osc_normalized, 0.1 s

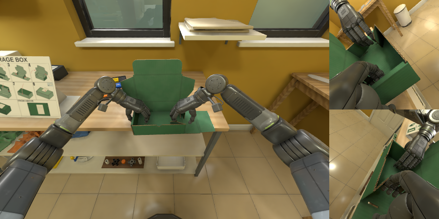R 526 -84 845, -1 0 -100, 3 100 0, 51, tips 15 14 124, 21 80 126, 3 80 125, -13 80 122, -27 82 109. L 558 130 816, 0 -3 -100, 1 100 -3, 52, tips 15 -14 125, 21 -83 125, 4 -79 125, -13 -81 122, -27 -82 110. Base. Head 0 35. Camera 156 0 1277, 72 0 -69, 0 -100 0

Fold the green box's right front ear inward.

[0.007, -0.015, 0.124, 0.015, -0.011, -0.015, -0.05, 0.000, 0.000, 0.000, -0.001, 0.000, -0.006, 0.000, 0.000, 0.000, 0.000, 0.000, 0.000, 0.000, 0.000, 0.000, 0.000, 0.000, 0.000, 0.000, 0.000, 0.000, -0.13, 0.000, 0.000, 0.000, 0.000, 0.000, 0.000, 0.000, 0.000, 0.000, 0.000, 0.000, 0.000, 0.000, 0.000, 0.000, 0.000, 0.000, 0.000, 0.000, 0.000]
